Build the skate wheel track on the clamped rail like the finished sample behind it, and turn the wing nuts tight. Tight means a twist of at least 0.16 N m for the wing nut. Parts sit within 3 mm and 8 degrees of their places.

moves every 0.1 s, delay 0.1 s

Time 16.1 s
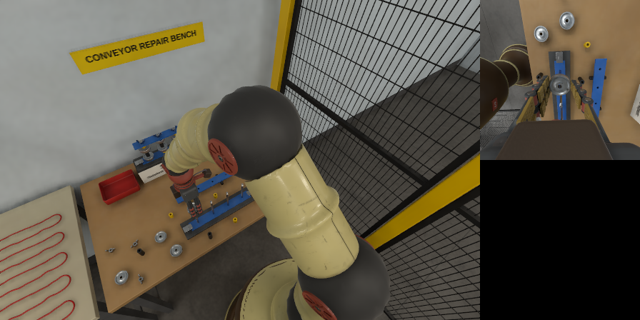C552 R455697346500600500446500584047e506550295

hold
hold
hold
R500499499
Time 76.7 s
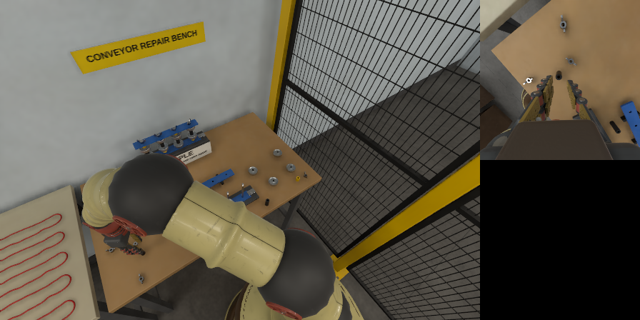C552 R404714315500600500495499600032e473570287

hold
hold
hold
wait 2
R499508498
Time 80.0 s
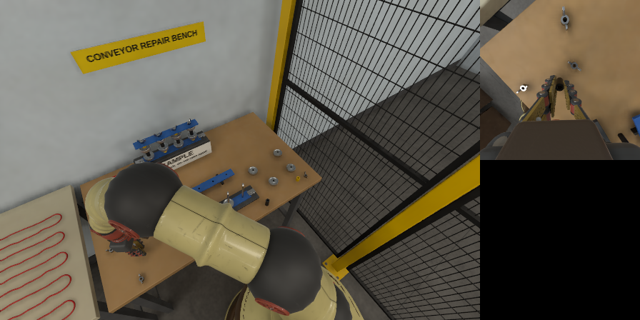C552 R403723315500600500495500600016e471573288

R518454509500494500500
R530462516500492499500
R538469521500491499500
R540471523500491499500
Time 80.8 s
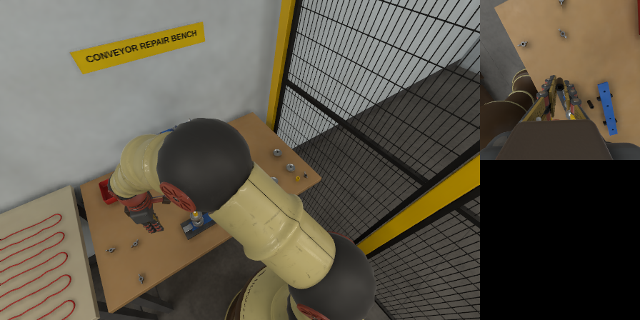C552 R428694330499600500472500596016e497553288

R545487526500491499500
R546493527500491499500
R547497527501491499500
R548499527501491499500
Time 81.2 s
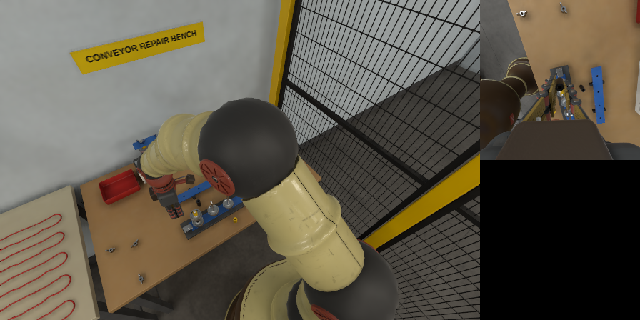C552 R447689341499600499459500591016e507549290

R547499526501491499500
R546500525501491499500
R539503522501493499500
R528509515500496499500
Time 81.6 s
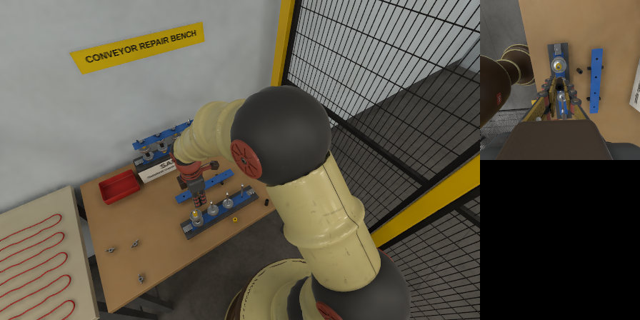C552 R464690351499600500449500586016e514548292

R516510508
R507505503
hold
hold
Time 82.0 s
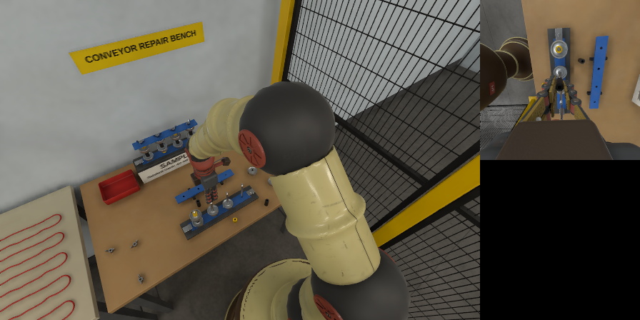C552 R471693356500600500446500584016e515549295

hold
hold
R501499500
hold
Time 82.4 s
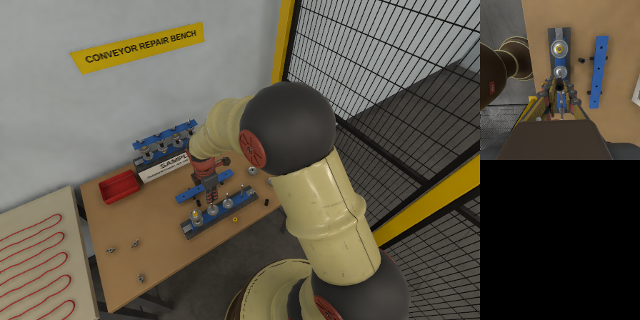C552 R471693356500600500446500584016e515549296

R500499499
hold
hold
hold
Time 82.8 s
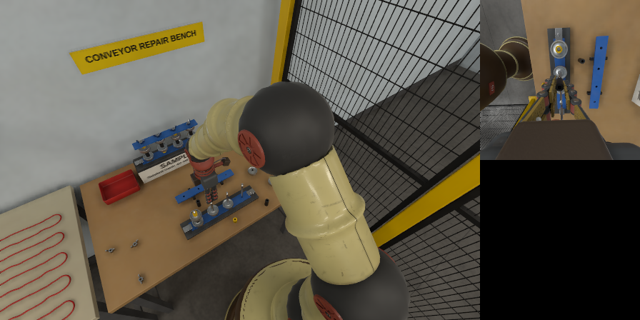C552 R471693356500600500446500584016e515549296

R502500499
R502502500
R502504500
R501505499
R501503499
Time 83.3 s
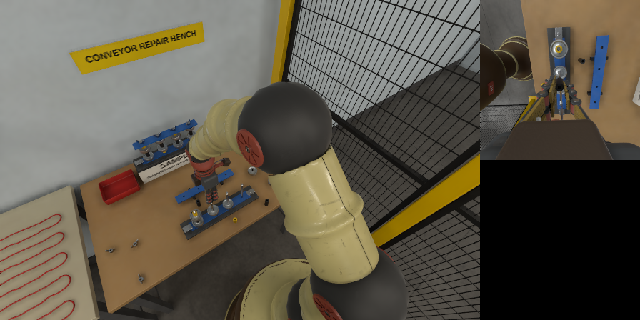C552 R471695356500600500446500584016e514550297

hold
hold
hold
hold
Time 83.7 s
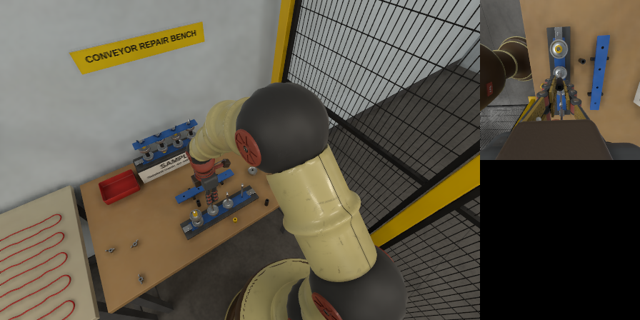C552 R471696356500600500446500584016e514550297

R501510499
R501522499
R501533499
R502535499
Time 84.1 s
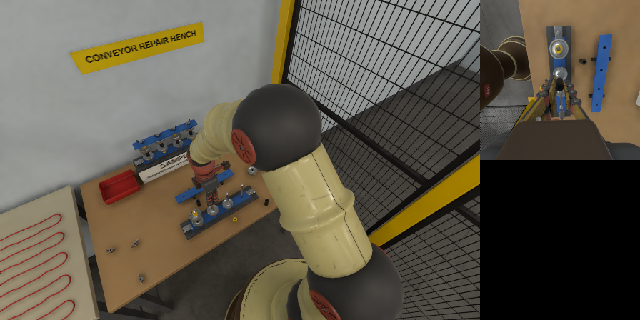C552 R471701356500600500446500584016e512553300

R502529500
R502519499
R502509499
hold
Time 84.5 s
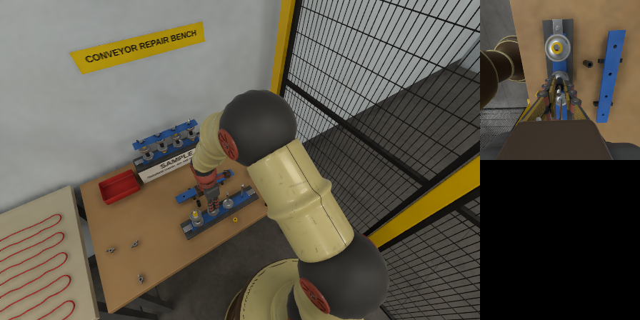C552 R471714356500600500446501584016e508559306

hold
R502500499500500500516
hold
hold
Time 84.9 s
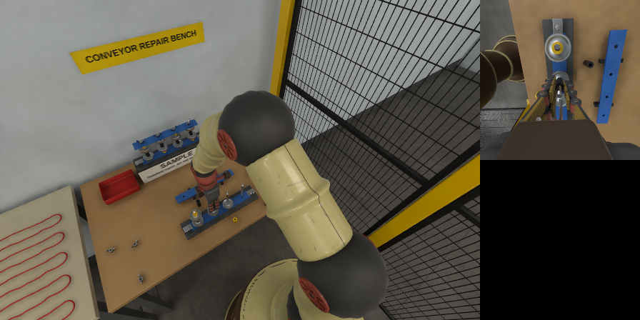C552 R471714356500600500446500584016e508559306

hold
hold
hold
hold
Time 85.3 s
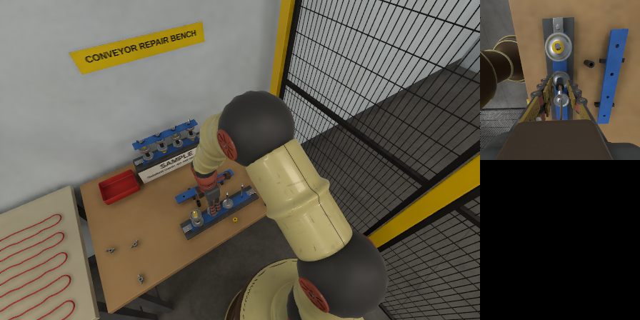C552 R472714356500600500446500584032e507560306

hold
R501492500
R501481500
R500467500
R499457500
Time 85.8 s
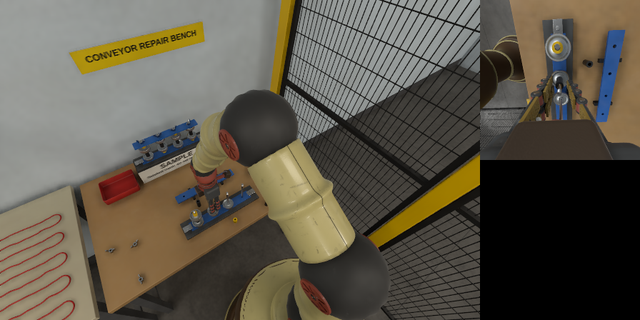C552 R472711356500600500446500584032e509558304

R489460507
R475475518500499500500
R465494526
R462509527
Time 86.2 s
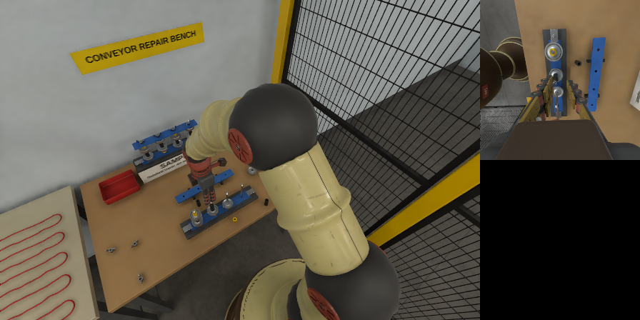C551 R465696360500600501445499584032e510553301

R471522520
R487534509
R498536501
R502529498
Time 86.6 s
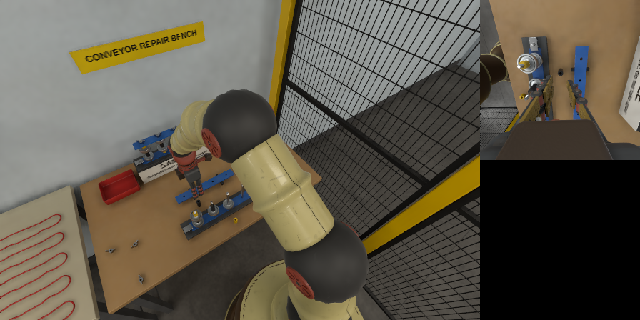C552 R454708368501600499445501584032e500564311

R501518499
hold
R501500499
hold
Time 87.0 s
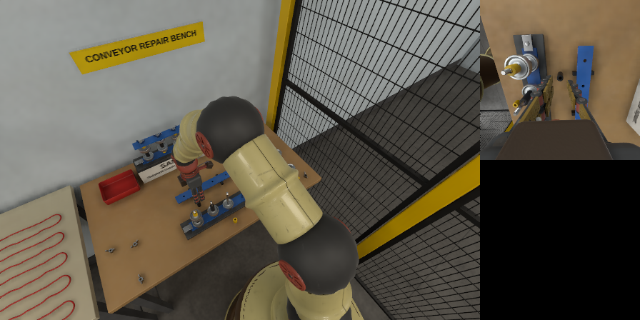C552 R454714368500600500445500584032e498567313

hold
hold
R500509499
R499519499
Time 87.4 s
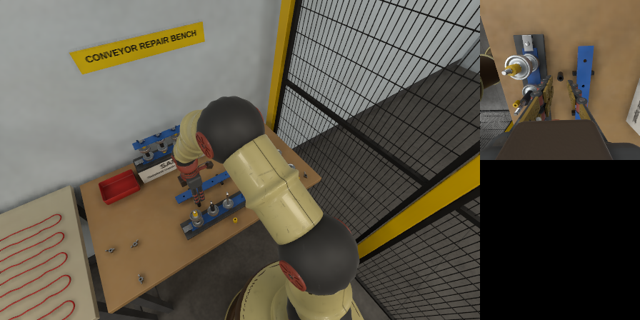C552 R454715368500600500445500584032e498567314

R500524499
R500522500
R501519499
R502513499
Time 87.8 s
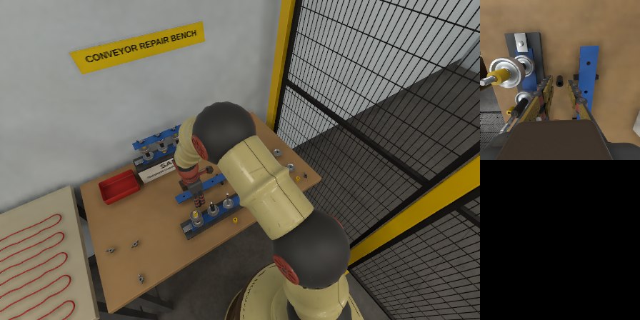C552 R453725368500600500445500584032e494574317

R502506499
R501501499
hold
hold
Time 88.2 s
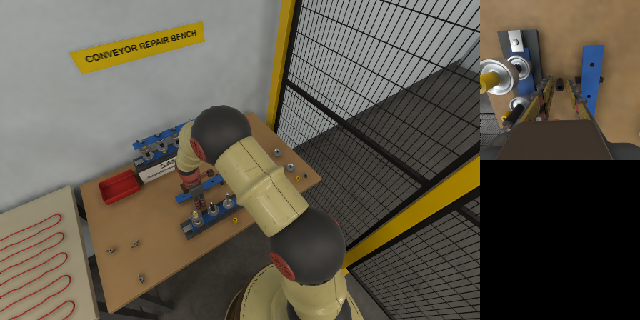C552 R453728368500600500445500584032e494575318

hold
hold
R501498499500501500477
hold
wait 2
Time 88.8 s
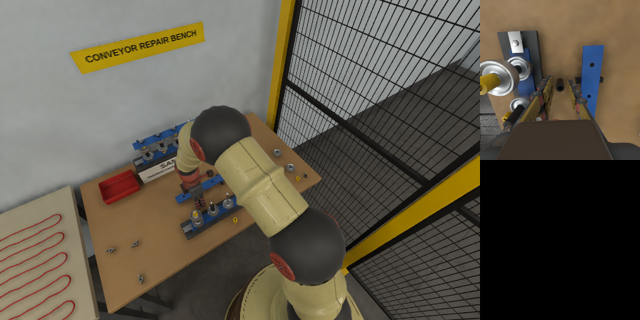C552 R453728367500600500446500584032e494575318

hold
hold
hold
hold
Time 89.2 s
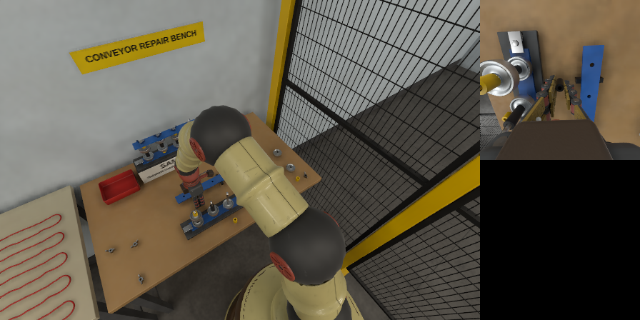C552 R453728367500600500446500584016e494575318

hold
hold
R502491500
R502477500
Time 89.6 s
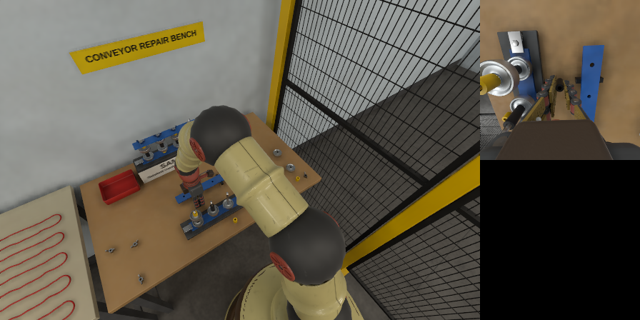C552 R454727367500600500446500584016e494574318

R501462500
R501451499
R501445498
R501443499
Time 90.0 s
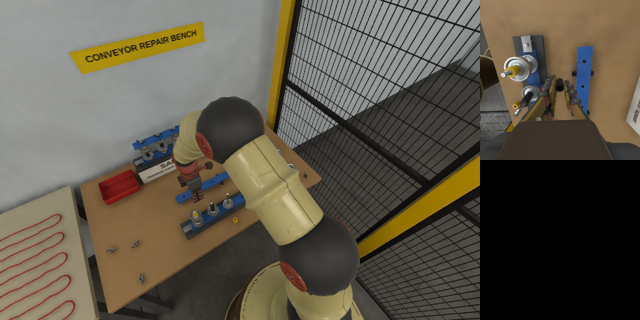C552 R453708368500600501446499584016e500563310

R508449499
R520456499
R536470498
R549485497
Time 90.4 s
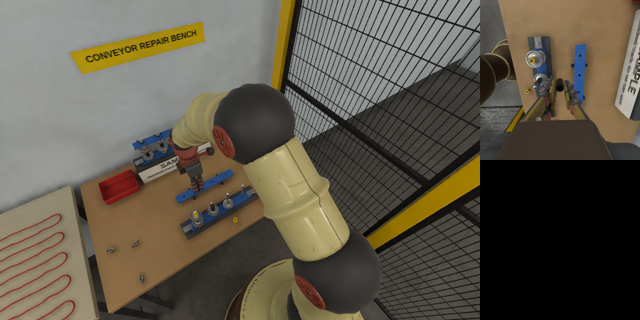C552 R461690367500600501446499584016e510553302

R554497496
R554500496500500500500
R546504496
R533509496
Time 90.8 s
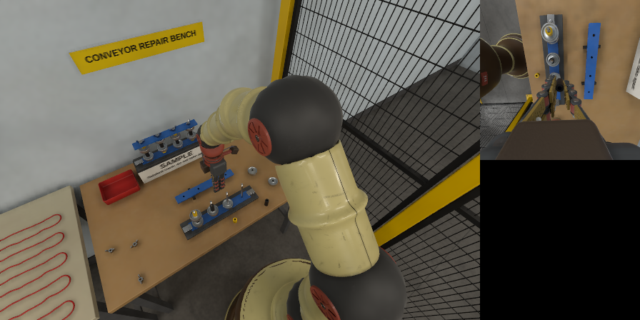C552 R482691366498600500446499584016e520549299

R519509498
R508504500
hold
hold
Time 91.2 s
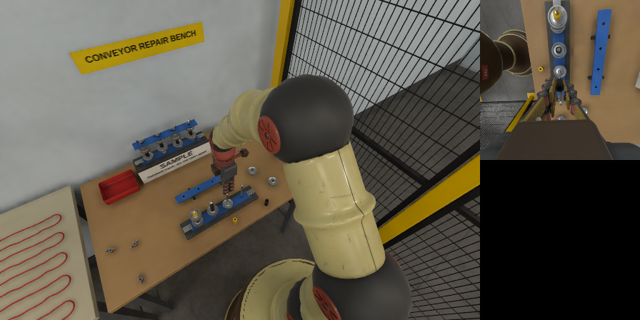C552 R487693366500600500446500584016e521550299

hold
hold
R501501499
R501503499
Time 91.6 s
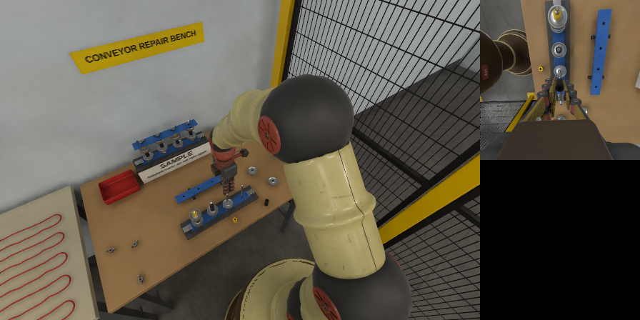C552 R487693366500600500446499584016e521550299

R501505499
R501505499
hold
hold
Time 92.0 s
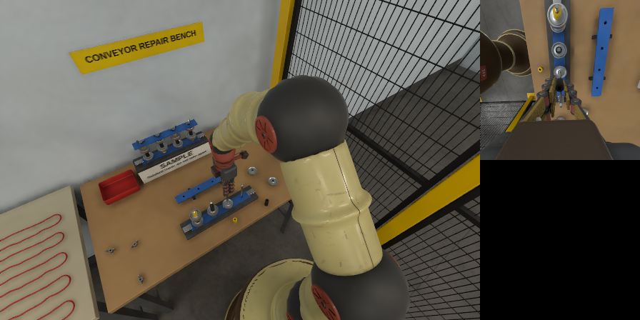C552 R487696365500600500446500584016e520551301

hold
hold
R502513500
R502529500
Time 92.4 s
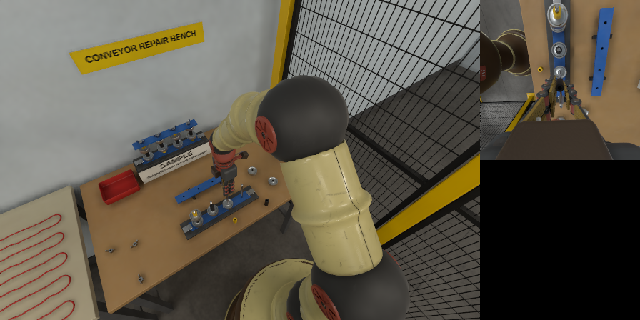C552 R487696366499600500446499584016e520551301

R501542499
R501545499
R501537499
R502525498
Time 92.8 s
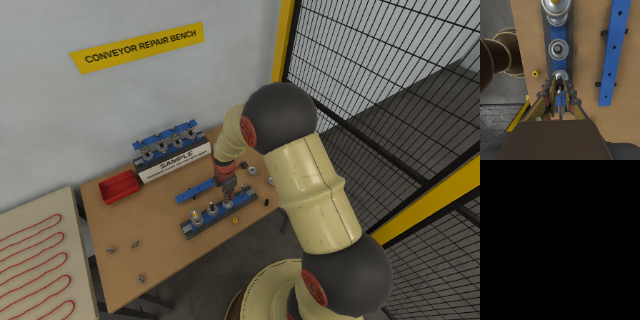C552 R487716365500600499446501584016e515561312

R502512499
hold
hold
hold
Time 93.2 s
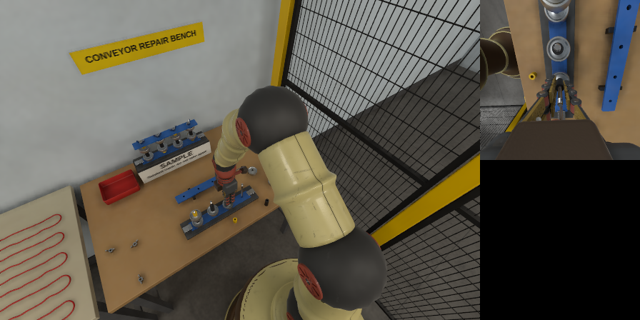C552 R487719366499600500446499584016e514562314

R501500499500500500516
hold
hold
hold
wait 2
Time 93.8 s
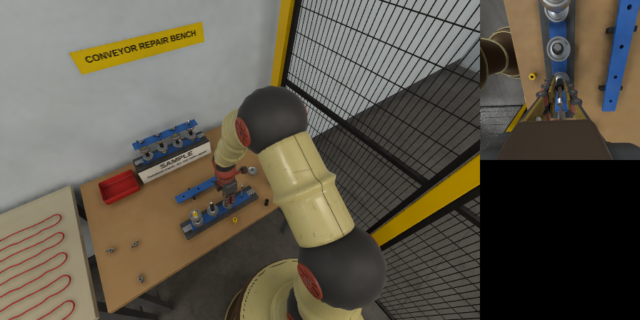C552 R487720365500600500446500584024e514563314

hold
hold
R502491499
R501477499
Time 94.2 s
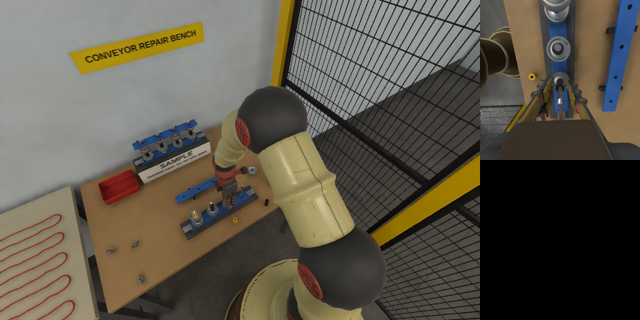C552 R487719365499600500446500584032e514562313

R501461500
R502450499
R511453504
R527466511499501499500
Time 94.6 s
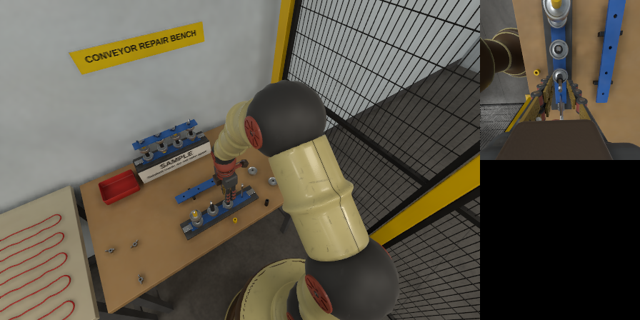C552 R488702366499600501446499584032e520552303

R542481518499502499500
R550493522499503500500
R552498522500503500500
R552499522500503499500
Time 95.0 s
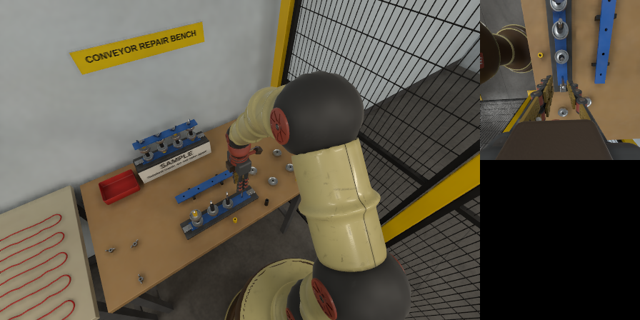C552 R505696374499600500448499586032e529551305

R552499522500503499500
R553502522500503499500
R553507521500503499500
R551511521501503499500
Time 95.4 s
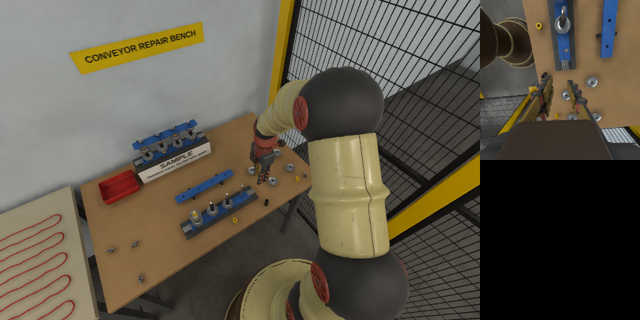C552 R527697383499600500452500588032e537553311

R550515521501503499500
R550517521501503499500
R550518521500504499500
R549517521501504499500
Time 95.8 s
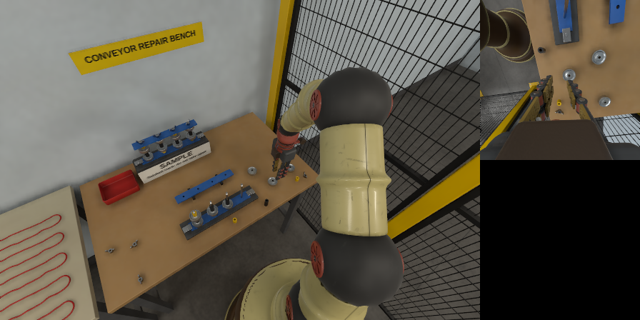C552 R545702391499600500455500589032e544558318

R548518520501503499500
R546520519501503499500
R536523515
R522524509
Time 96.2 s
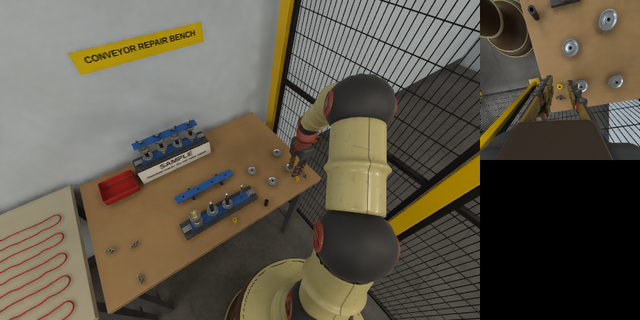C552 R568712401499600500460500592032e556569329

R509519503501501499500
R502508500
hold
hold
